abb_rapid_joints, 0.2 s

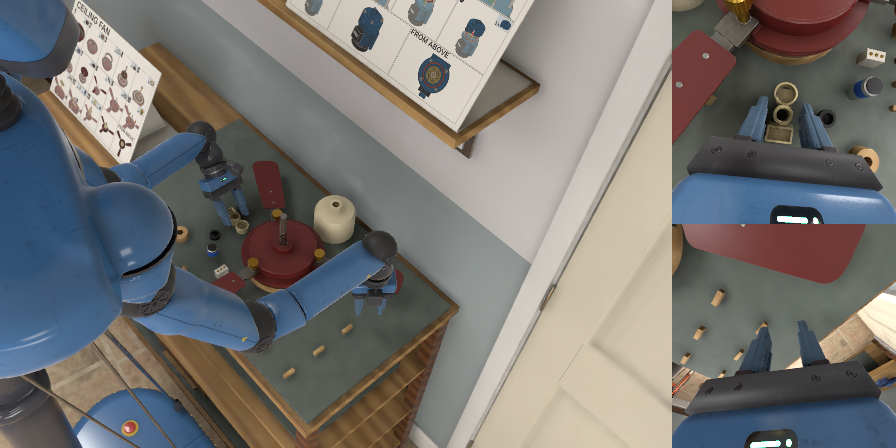R joints 3 24 71 0 -94 125, 580 -240 887, 1 0 -100, 79 -62 0, 38. L joints 13 18 64 33 -91 75, 527 198 842, 0 -56 -83, -100 -1 0, 45. Torso joints 776. Base. Camera -131 -797 2284, 45 44 -78, 75 -66 6
T_ROB_R: MoveAbsJ [2.7,23.8,70.7,-0.1,-94.2,125.3], vmax, fine, tool0;
T_ROB_R: g_MoveTo 38.3;
T_ROB_L: MoveAbsJ [13.5,18.4,63.7,33.1,-90.7,74.9], vmax, fine, tool0;
T_ROB_L: g_MoveTo 44.8;
Set_torso [775.5];
Set_base [0.0,0.0,0.0];

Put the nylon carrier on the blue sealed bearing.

T_ROB_L: MoveAbsJ [13.5,18.4,63.6,33.1,-90.6,74.8], vmax, fine, tool0;
T_ROB_L: g_MoveTo 4.8;
